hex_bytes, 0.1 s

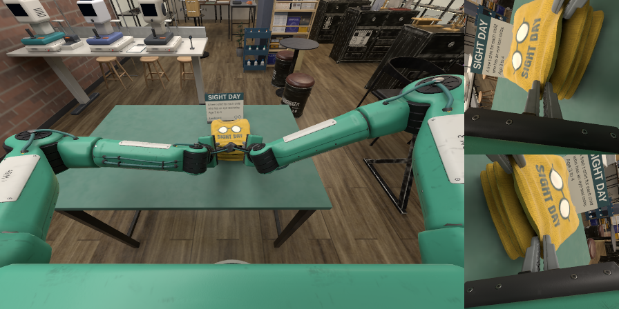R 55 482 472, -20 56 81, 11 -81 58, 6. L -64 483 468, 21 55 81, 11 81 -58, 7. Base. Head 0 49. Camera 579, 0 75 66, 100 0 0

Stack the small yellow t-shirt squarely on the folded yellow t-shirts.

7EC7F77F8800800800F3280580B80A800800800F4C800800800800800
